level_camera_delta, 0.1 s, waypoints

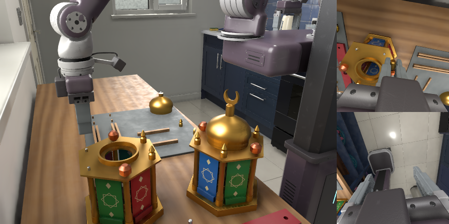R 506 135 1221, 0 100 0, 92 0 39, 94. L -186 264 545, -1 100 1, -33 -1 94, 14. Base. Camera 464, 0 39 92, 100 0 0

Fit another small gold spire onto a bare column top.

R500500500 L501512476499500499486 B500500500
